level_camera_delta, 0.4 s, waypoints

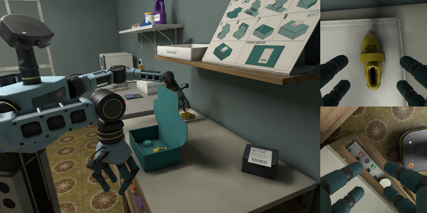R -127 362 435, 0 100 0, -95 0 30, 25, tips 19 -21 131, 19 21 131, -19 21 131, -19 -21 131. L 140 430 1236, 43 89 12, 28 -1 -96, 63, tips 18 40 131, 19 -39 131, -19 -40 131, -19 40 131. Base. Camera 1403, -1 33 95, 100 4 0

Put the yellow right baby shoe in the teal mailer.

R501500500500500500501t500500500i500500500m500501500r500500500 L515562506499492504501t500500500i500500500m500499500r500500500 B500500500
